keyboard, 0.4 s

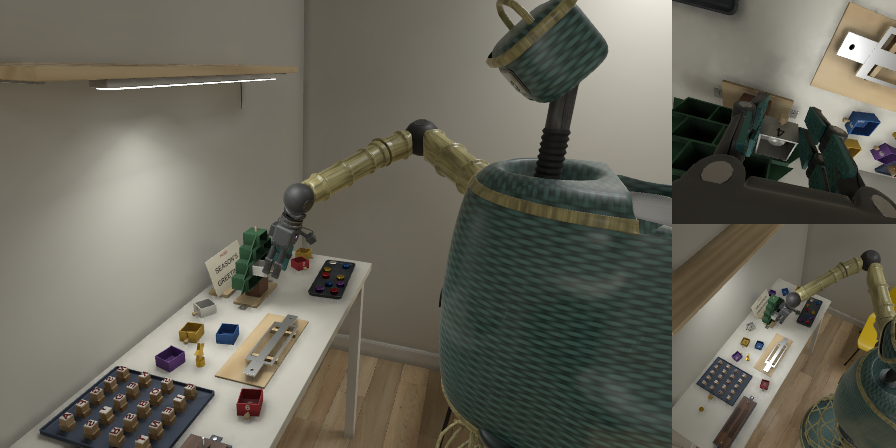R -159 580 1212, -30 95 9, -29 0 -96, 47. Base. Camera 722, 1 34 94, 100 -3 0

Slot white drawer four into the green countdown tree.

> a15 w5 x4
